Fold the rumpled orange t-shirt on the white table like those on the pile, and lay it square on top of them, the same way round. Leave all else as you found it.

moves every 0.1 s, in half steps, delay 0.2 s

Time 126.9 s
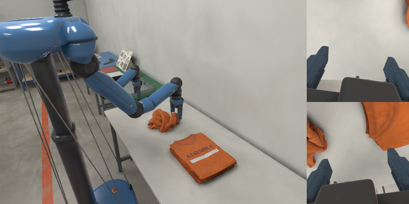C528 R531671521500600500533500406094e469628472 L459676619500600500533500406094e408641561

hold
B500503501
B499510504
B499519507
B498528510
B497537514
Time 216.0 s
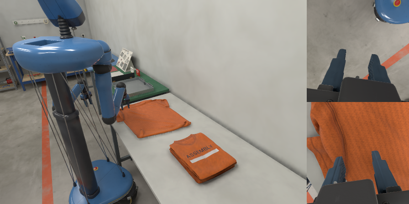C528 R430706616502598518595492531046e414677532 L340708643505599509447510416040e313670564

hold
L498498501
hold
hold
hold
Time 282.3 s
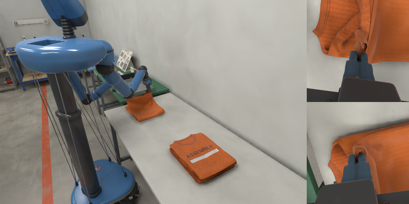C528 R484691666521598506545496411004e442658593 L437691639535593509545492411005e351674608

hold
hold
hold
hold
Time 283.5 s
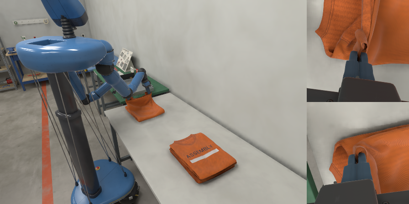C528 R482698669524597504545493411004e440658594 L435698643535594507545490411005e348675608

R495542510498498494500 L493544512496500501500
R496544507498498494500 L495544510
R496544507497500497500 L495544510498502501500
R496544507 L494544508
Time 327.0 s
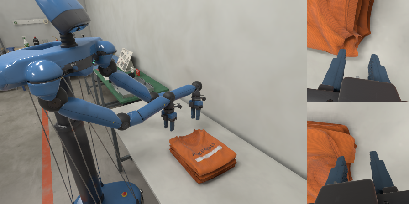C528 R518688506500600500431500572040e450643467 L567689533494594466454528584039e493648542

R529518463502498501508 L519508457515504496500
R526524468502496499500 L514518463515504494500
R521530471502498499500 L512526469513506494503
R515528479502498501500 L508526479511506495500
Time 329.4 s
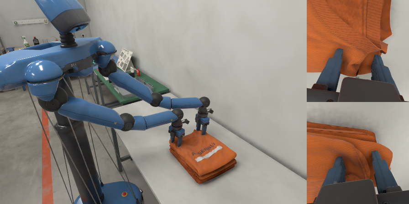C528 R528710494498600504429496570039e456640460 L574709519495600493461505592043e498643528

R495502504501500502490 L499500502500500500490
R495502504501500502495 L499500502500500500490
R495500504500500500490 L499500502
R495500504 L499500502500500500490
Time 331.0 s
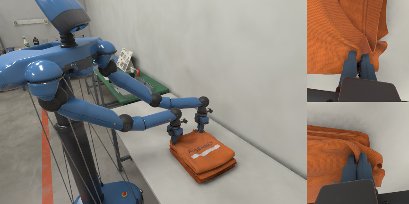C528 R525710496498600504429495570006e454642461 L574709521496600493461505592009e497644529

R499500502
R499494502498500499500 L500494500498500499500
R499490502495500495500 L501488502495500495500
R499488502493500496500 L499488502493500496500
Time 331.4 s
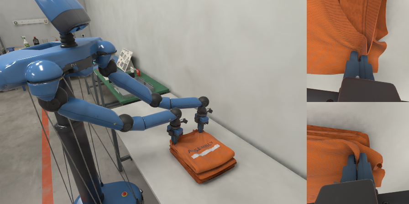C528 R525710496498600504429496570006e454642461 L574709521496600493461505592004e496644529

R498484501493500496500 L498488501491500496490
R499482502493500496500 L498488501491500496500
R499488502493500496495 L499488502493500496500
R500492500495500497500 L499492502
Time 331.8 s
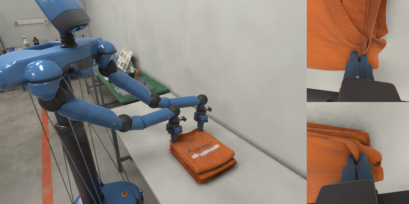C528 R525707497501600499429502570006e453643462 L573706521499599487461512591003e494647530

hold
R500498500
hold
hold
L500498500
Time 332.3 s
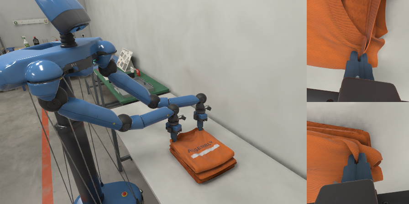C528 R525706497503600496429505570004e452643463 L573705522500599484461514591003e493648531

hold
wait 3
R497500503498500501510 L497500505498498499510
R491500507498500501519 L496502509496498499520
R490500509 L495502510
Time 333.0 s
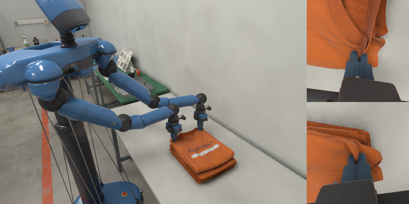C528 R525706497503600496429505570004e452643463 L573705522500599484461515591003e493648531

R490500509500500500530 L495500512499500498526
R490502507 L495502512
R491502507500500500509 L495502510500500500504
R493502506 L496502507
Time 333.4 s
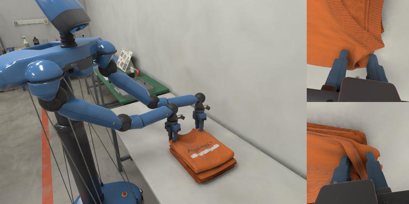C528 R523706499502600495429505570034e451643464 L572705524501598482461517590034e492650533

L497502505
R498500501
R498500501 L498502501
R495500505502500501500 L495502505
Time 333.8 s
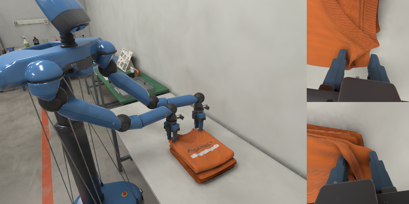C528 R522706500502600495429505570038e450644465 L572706526501598482461517590038e491650534

R493500510 L493502512
R488500518504500501500 L489502520
R486500523505500503500 L486502525
R484500525507500504500 L485500527
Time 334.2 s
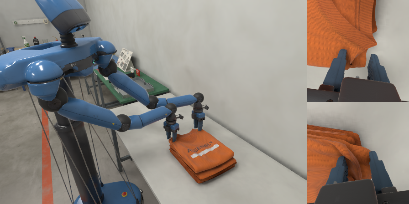C528 R521707501502600496429504570038e450644465 L571707527501598482461517590038e491651534

R482498526507500504500 L485498527
R483492521505500503500 L488494524
R488484518505500503500 L492488521498500501500
R493478512505500503500 L494478514496498501500
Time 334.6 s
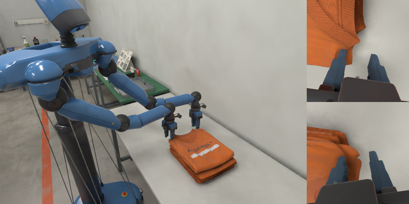C528 R517707507499600501429498570038e449645466 L568707533501598482460517590038e488654537

R496472507 L496472507496498501500
R499468504 L497470503496498501500
R501468502 L498470501494498502500
R501468498 L502468499494500500500
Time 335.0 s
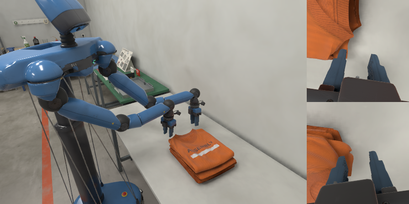C528 R516701509498600504429496570038e449645466 L567702536501598480459519589038e487654539

R503470495498500499500 L503468497492500500500
R506472492495500497500 L505468495492498502500
R507472490 L506470492494498502500
R509472487498500499500 L508472491494498500500
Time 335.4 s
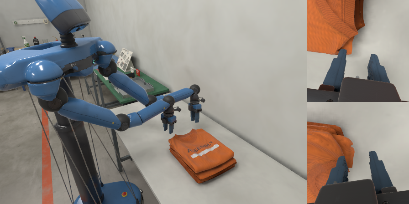C528 R517694509499600503429497570038e449644467 L567695536500597475459523588038e488653540

R508474485498500499500 L509474489494498500500
R507480488498500499500 L508478491494500502500
R505486490 L506486492496500501500
L503492495
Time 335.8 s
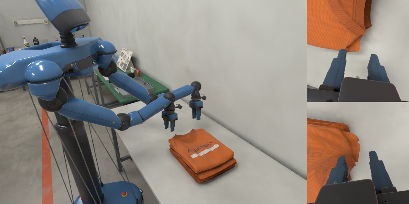C528 R519689506500600501429500570038e450643467 L569689534500596470457527586038e491650541

hold
hold
R500498500
R499498498
R501496489498492499500 L501498502502496499500
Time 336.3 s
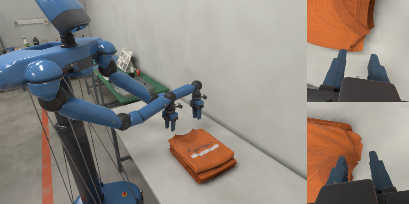C528 R519688505500600500429500570038e451643466 L569688533500595469457528586038e492649541

R504494478498484499505 L501496502504490501505
R509488466499476496500 L499494502506484500500
R511486457498468494508 L499494502510480499508
R511486453498464494500 L497494505513478501500
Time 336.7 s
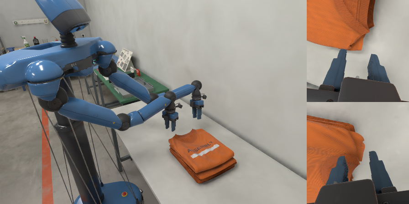C528 R520687503501600499425501566038e451644465 L570687533501596471454526585038e492649540

R510486454499464496503 L497494505511478501509
R510486454499466496500 L497494505510478499500
R511486457498466494503 L495494505510478499503
R509488458498464494500 L495494505510478499500
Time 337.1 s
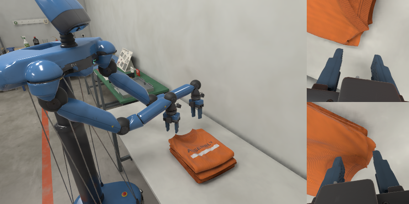C528 R522684493505600499410505544049e450647460 L569686534505598479441520578049e490651539

R507490459496464495504 L495492505510478499503
R509488458496466495500 L496492507511478501500
R507488459498466494503 L494494508511478501504
R507492459496464495500 L493494506508478498500
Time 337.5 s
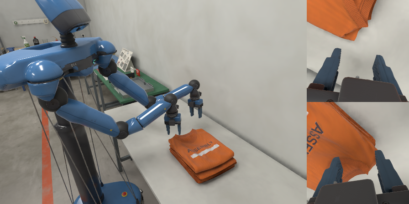C528 R524681483510600499402510518056e449650455 L568685536509599488428515568055e488653537

R505492461495464495503 L495492504503480495503
R505490459492466494500 L493492504498482494500
R503492460491466492503 L491494507498482492503
R504492462492468494500 L490494507498482492500
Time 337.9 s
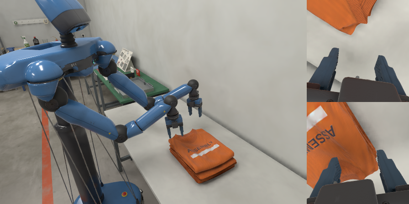C528 R526679474514599500401514491062e448652451 L567683537512599495418513556062e486655536

R504492462492468494503 L489492505496482493503
R501494460491466492500 L489492505496482493500
R501494460491466492503 L488494508496482493503
R502492462492466494500 L488492508496484493500
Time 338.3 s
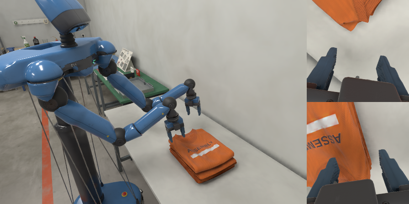C528 R527677466519598498408517465068e446655447 L565682538518598495412519544068e482658536

R500494465492466494503 L486492508496484493503
R500494465491466492500 L486494508496482493500
R500494465491466492503 L485494506496482493503
R500494465492466494500 L485492506496482495500
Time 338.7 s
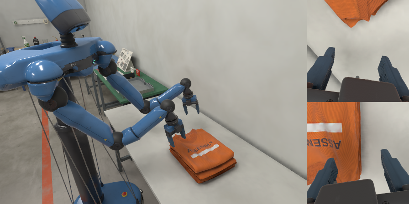C528 R527676457525597498422519441074e444658443 L563680540524597494408525531074e478661537

R501494466492466494503 L483494507496482495503
R501496468492466494500 L486494508498482492500
R501496468492466494500 L486494508498482492500
R501496468492466494500 L485494506496484493500
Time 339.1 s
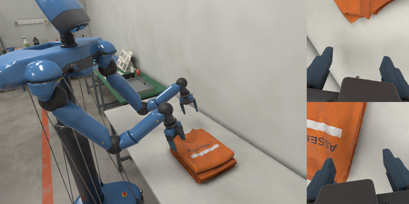C528 R527674449531595499441519421080e441660439 L559679541530595495406530517080e474664537

R499496469492466494504 L487494506494486493504
R500496471494466493500 L487494504492486494500
R500496471495466495500 L485492504492486494500
R500496471495466495500 L485494504495486495500
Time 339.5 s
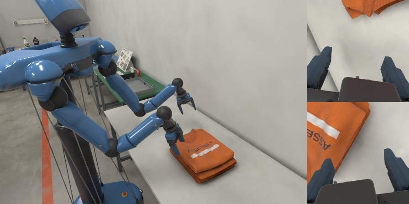C528 R527674442535594502465515408084e439662435 L556678543536593496407536504084e469667537

R501496473495466495504 L487494504495486495503
R501496473495466495500 L485494504494486493500
R501496473494464493500 L485494506494484493500
R499498473494464493500 L485494506495484495500
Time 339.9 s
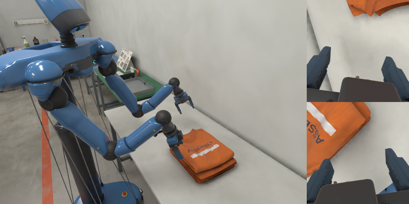C528 R527673436537593508491512401088e439663431 L553676544540591496409540492087e465669537

R499498473495466495503 L485494504495486495504
R499498475495466495500 L485494504494486493500
R499498475495466495500 L485496504494486493500
R499498475495466495500 L485496504494486493500
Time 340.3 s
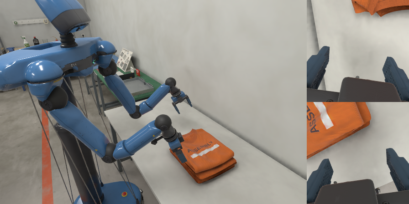C528 R527672430538591514519508402091e438663427 L550675545545589497412543479091e461671537

R500496477495466495503 L485494504494486493503
R499498482495472495500 L487496504495488495500
R499498488495482497500 L490496503497492497500
R500500494498490499500
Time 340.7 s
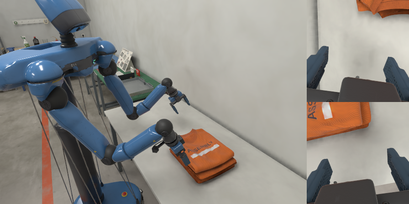C528 R527672425537591520544502410094e439662423 L546674546550587497417546468094e455673537

hold
hold
hold
hold
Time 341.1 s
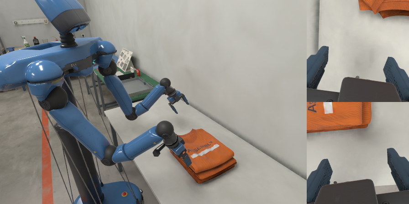C528 R527672423536591522552500415094e439662422 L545674547551586498419547464094e454673537

B503498500
B508493500
B513488500
B518483500
B524479500
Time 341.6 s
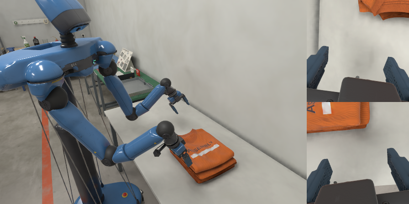C528 R528672421536591521552499415094e440662420 L546674545551586498419547464094e455673535

L501500496 B528476500
B530473500
R500500500 B532471500
B534470500
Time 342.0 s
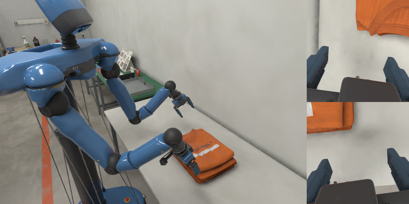C528 R535672407536591522552500415094e446662409 L553674531551586498419547464094e461673523

B534470500
B533471501
B532472501
B529474500
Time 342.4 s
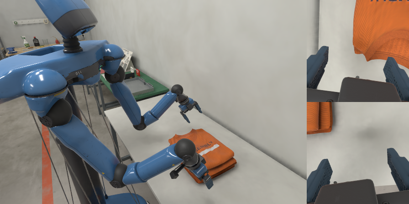C528 R544672390536591522552500415094e455662391 L563674513551586498419547464094e470673506

B526477500
B522480500
B517484500
B512489500
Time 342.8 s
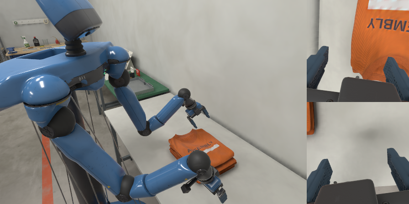C528 R553672375536591522552500415094e464662376 L571674499551586498419547464094e478673491

B507494500
hold
hold
R496498516 L503500495503506503500
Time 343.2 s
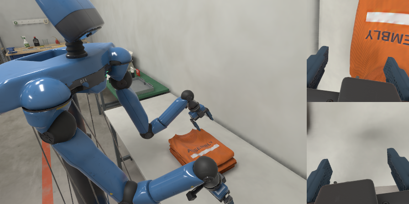C528 R555672369536591522552500415094e467662369 L574674493551586498419547464094e482673484

R495504526501502502496 L510502485506514507496
R496508538501502504500 L519504474509520510500
R497510549501502504493 L526508466512526511493
R497510555501502504500 L526510466512528513500
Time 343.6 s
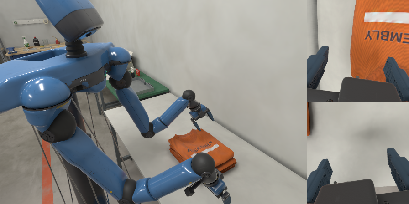C528 R554673374535591522552500414094e467662370 L575674492548588498415545471094e484672484

R495510555501502504497 L522508469512528513500
R495510555501502504500 L521508471512528513497
R496512553502502506497 L520510469512530513494
R498514552 L522510469513530515500
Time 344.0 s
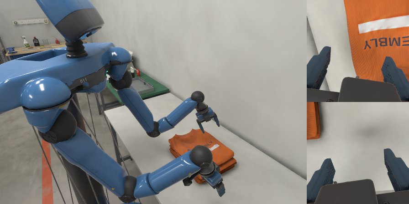C528 R554675386533592522550502414084e466663375 L580676484538592497408538495084e492669482

R498514552501502504497 L523510471513528515497
R498514552502502506500 L521510471512528513500
R500512552501502504497 L519510472512528513497
R500514550499502504500 L519512472510528514500
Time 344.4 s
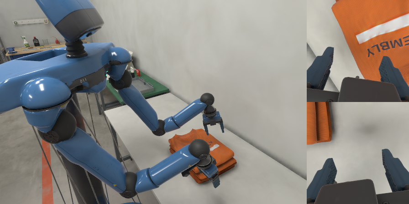C528 R554678398530593522549505413078e466663380 L585679477527596499405527519078e501665479

R500514550500502506497 L519512474510528512497
R502514549502502506500 L519512474509530510500
R504516549500500506497 L519512472507532509497
R503518547500500508500 L519514474504532507500
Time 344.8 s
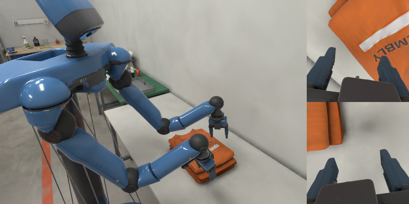C528 R554681409526594522547507412072e467662385 L589682471517598502410515541072e507660475

R504518549500500508497 L519516474504532507497
R504518549500500506500 L518516474505532509500
R503518547500502506497 L518516476504532507497
R505520546500502506500 L518518476504532507500
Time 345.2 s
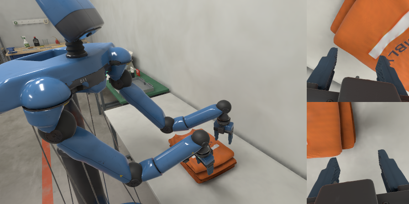C528 R555686420521596521546510412066e470659390 L594685465511599503423507563066e512656472

R507522546500500508497 L516518475507534509497
R509520545500500508500 L516518475506532507500
R508520543500500506500 L516520477504530507500
R506518536499500504500 L513516482504526507500
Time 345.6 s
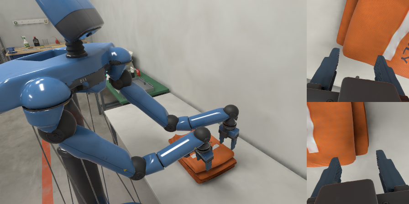C528 R557691430515597521545512412060e473656395 L598689460506600505441499581060e517652469

R505512526499502504500 L507510488504518505500
R502504514 L503504495501510502500
hold
L500498500
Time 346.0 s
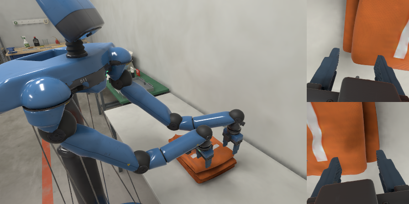C528 R558694437511597520544513411060e477651399 L600693456502600507455494589060e521647466

hold
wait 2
R499500498
R501500498
hold
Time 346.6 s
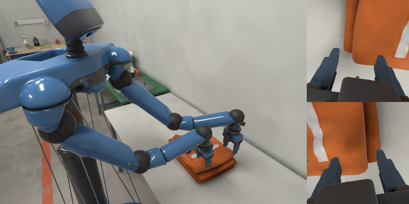C528 R558694437511597520544514411060e477651399 L600693456502600507456495590060e521647466

hold
hold
R500506500500500500497 L500508500500500500497
R501512502500500500494 L499516498500500500494
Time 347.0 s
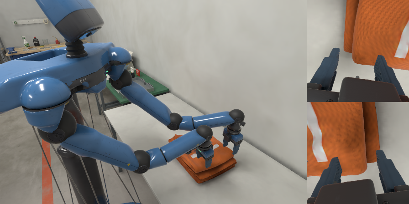C528 R558694437511597520544514411060e477651399 L600693456502600507456495590060e521647466

R501520502 L499524498
R501526502500498500491 L499530498500500500490
R498530501 L498532499
R500528500502500499500 L499534498
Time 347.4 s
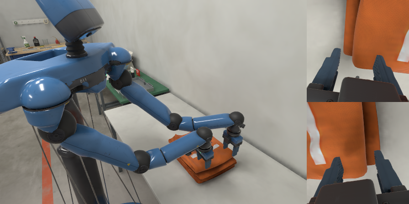C528 R559698437511597520544514411051e477651399 L600697456502600507456495590051e521647466

R500530500 L500534500501498498500
R500530500 L498532501
R498532501 L498532501500500500500
R500532500500500500497 L500532500
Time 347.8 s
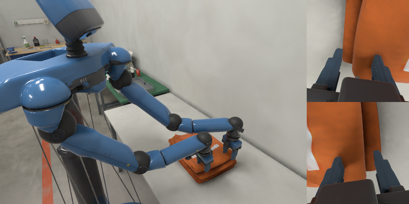C528 R559705437511597521544514411051e477652399 L600705456503600507455495589050e520648466

R500526500 L500524500
R500518500 L500518500500500500493
R498510501500500500495 L499510502
R497506503500500500489 L497506505500500500487
